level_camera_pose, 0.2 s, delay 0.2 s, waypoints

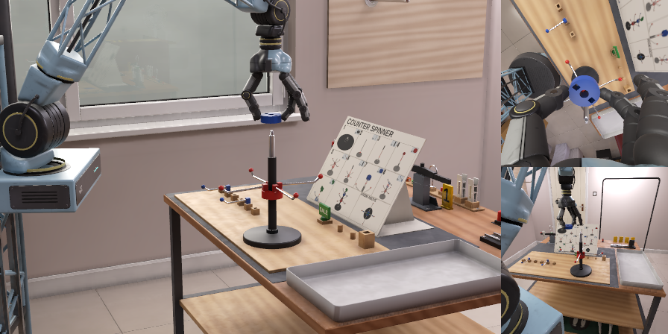R 53 361 2123, 0 100 0, 99 0 -12, 52, tips 0 -39 176, 30 94 176, 0 36 178, -30 96 176. Base. Camera 702, 0 24 97, 100 1 0
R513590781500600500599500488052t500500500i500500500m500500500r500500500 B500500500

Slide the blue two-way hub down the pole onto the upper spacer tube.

R513588759500600500593500463037t500510498m500485497
